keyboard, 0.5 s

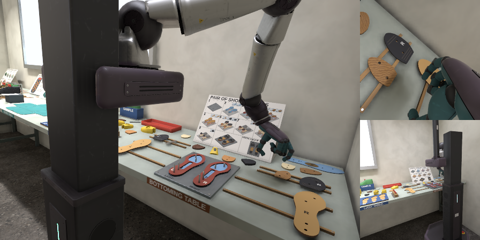R 367 280 697, -2 100 -1, 84 1 -54, 39, tips 15 10 114, 15 84 115, 6 44 74, -10 40 66, -21 39 59. Base. Camera 378, 2 23 97, 100 -7 0

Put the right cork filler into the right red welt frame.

> d1 s1 x1 B 68 -93 0.1
